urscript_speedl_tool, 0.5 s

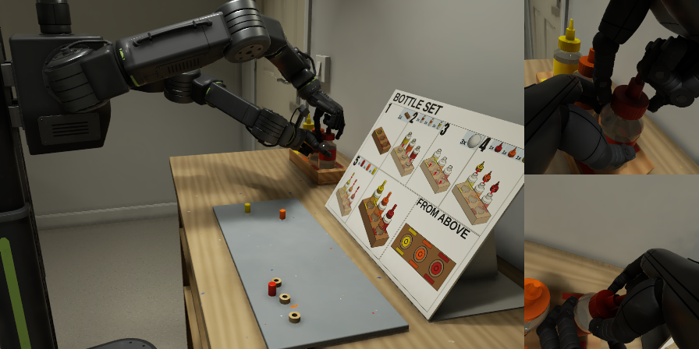R 174 282 1126, 0 100 1, 96 0 -28, 22, tips 13 15 104, 12 62 105, 5 38 53, -8 35 47, -18 35 43. L 170 327 1126, 82 57 -1, -1 0 -100, 38, tips 14 -14 104, 21 -64 106, 6 -65 105, -8 -34 48, -18 -34 43. Base. Camera 406, 0 33 94, 100 0 0

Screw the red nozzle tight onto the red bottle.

speedl(in_tool([-0.001, -0.003, 0.000, 0.00, -0.01, -1.84]), a=5) # right
rq_move(172) # right
set_thumb([0.000, -0.002, 0.000]) # right
set_index([0.002, 0.002, 0.000]) # right
set_middle([-0.001, 0.000, 0.022]) # right
set_ring([0.000, -0.002, 0.010]) # right
set_little([0.001, -0.003, 0.008]) # right
speedl(in_tool([0.000, 0.000, 0.000, 0.00, 0.00, 0.00]), a=5) # left
rq_move(181) # left
set_thumb([0.000, 0.000, 0.000]) # left
set_index([0.000, 0.000, 0.000]) # left
set_middle([0.000, 0.000, 0.000]) # left
set_ring([0.000, 0.000, 0.000]) # left
set_little([0.000, 0.000, 0.000]) # left
set_base([0.000, 0.000, 0.000])
